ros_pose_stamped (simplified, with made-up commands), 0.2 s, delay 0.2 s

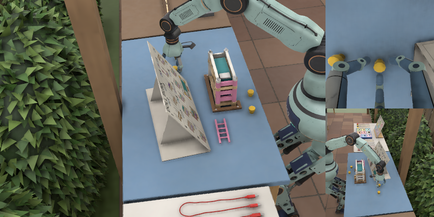R 492 -335 28, 1 0 -100, 55 83 0, 45, tips 0 -31 146, 26 15 146, -27 15 146. Base. Camera 548 1048 1164, 1 -70 -71, -99 8 -10
pose: {position: {x: 0.4917, y: -0.3347, z: 0.0282}, orientation: {x: 0.288, y: 0.958, z: 0.000, w: 0.003}}
gripper: {position: 0.0453}
thumb: {thumb_x: 0.0000, thumb_y: -0.0307, thumb_z: 0.1464}
index: {index_x: 0.0265, index_y: 0.0152, index_z: 0.1462}
middle: {middle_x: -0.0266, middle_y: 0.0153, middle_z: 0.1464}
base: {forward: 0.0000, left: 0.0000, turn_left: 0.000}

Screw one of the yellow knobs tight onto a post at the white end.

pose: {position: {x: 0.4921, y: -0.3349, z: 0.0264}, orientation: {x: 0.288, y: 0.958, z: 0.000, w: 0.003}}
gripper: {position: 0.0376}
thumb: {thumb_x: 0.0000, thumb_y: -0.0267, thumb_z: 0.1464}
index: {index_x: 0.0225, index_y: 0.0132, index_z: 0.1462}
middle: {middle_x: -0.0226, middle_y: 0.0133, middle_z: 0.1464}
base: {forward: 0.0001, left: 0.0000, turn_left: 0.000}
